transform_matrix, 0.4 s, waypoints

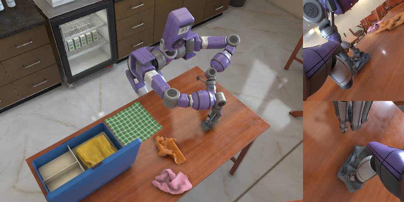R 561 -6 36, 0 -56 -83, 0 83 -56, 6, tips 15 33 125, 22 53 126, 4 53 126, -13 49 122. L 478 70 59, 34 -26 -90, -72 54 -43, 0, tips 21 -44 80, 17 -48 125, 6 -43 74, -10 -40 66. Base. Camera 1142 -976 1486, -50 41 -77, 61 80 3
right matrix: -1.000 0.002 0.000 0.561 0.002 0.831 -0.556 -0.006 -0.001 -0.556 -0.831 0.036; gripper: 0.006; thumb: 0.015 0.033 0.125; index: 0.022 0.053 0.126; middle: 0.004 0.053 0.126; ring: -0.013 0.049 0.122
left matrix: -0.603 -0.722 0.340 0.478 -0.798 0.543 -0.261 0.070 0.004 -0.428 -0.904 0.059; gripper: 0.000; thumb: 0.021 -0.044 0.080; index: 0.017 -0.048 0.125; middle: 0.006 -0.043 0.074; ring: -0.010 -0.040 0.066
base: 0.000 0.000 0.000

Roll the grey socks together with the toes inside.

right matrix: -1.000 0.003 0.000 0.561 0.003 0.920 -0.392 -0.001 -0.001 -0.392 -0.920 0.035; gripper: 0.042; thumb: 0.015 0.019 0.125; index: 0.020 0.075 0.126; middle: 0.004 0.074 0.125; ring: -0.013 0.072 0.122
left matrix: -0.614 -0.714 0.337 0.478 -0.789 0.554 -0.265 0.069 0.002 -0.429 -0.903 0.059; thumb: 0.022 -0.045 0.080; index: 0.017 -0.048 0.124; middle: 0.006 -0.044 0.075
